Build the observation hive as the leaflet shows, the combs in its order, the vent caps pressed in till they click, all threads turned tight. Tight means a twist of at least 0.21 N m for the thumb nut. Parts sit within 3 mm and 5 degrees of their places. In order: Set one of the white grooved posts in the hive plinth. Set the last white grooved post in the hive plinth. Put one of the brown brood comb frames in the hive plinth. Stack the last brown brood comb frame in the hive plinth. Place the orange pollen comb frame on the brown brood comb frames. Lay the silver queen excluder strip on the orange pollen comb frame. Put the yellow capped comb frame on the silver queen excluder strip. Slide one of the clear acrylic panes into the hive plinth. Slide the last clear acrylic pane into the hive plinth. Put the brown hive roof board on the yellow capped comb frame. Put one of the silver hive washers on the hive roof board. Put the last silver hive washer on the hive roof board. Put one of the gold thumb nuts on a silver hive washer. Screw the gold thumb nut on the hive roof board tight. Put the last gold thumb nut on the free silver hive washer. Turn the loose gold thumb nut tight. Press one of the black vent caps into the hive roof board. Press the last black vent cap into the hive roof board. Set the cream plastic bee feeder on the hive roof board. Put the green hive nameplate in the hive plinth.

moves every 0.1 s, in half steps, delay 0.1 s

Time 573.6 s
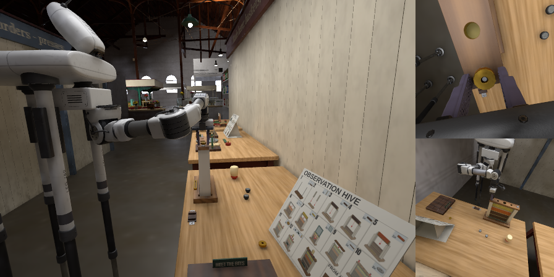C511 R494562528500599510598498520038e474525436

R500502500500396488500
R500502500500396488500
R500500502500396488500e500496502
R500498502500396488500e498482500
R500498500498396488500
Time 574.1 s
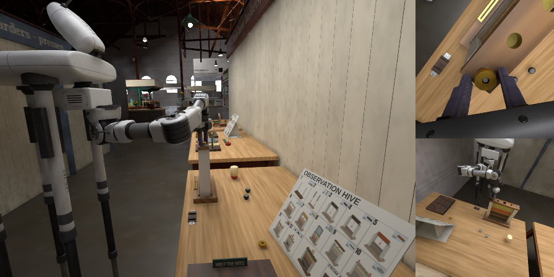C511 R494563528500599511547490588038e474528436

R500500498498396488500
R500502500500396490500
R500500500500396490500e500500500
R500500500500396488500e496484494
R500500500500402488462
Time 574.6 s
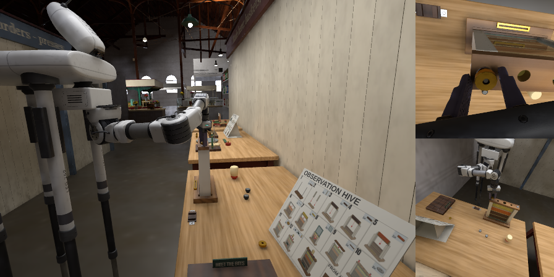C511 R494562528500599511444491582038e474527436

R500500500500438494500
hold
hold
hold
hold
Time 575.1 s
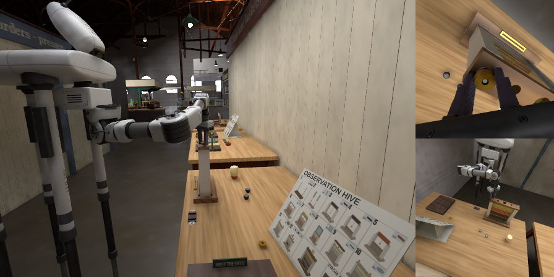C511 R494562528499599511424492564028e474527436

hold
hold
R500500498500542504500
R500500498500586508500
R500500498500604512500
R502500498501606514500
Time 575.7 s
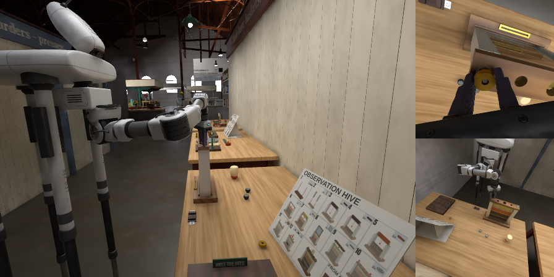C511 R494563528501599510464491593028e474524436

R502500498501606514500
R502500498502606512500
R502500498502606512500
R502500496502606512500
R502500496502608512500
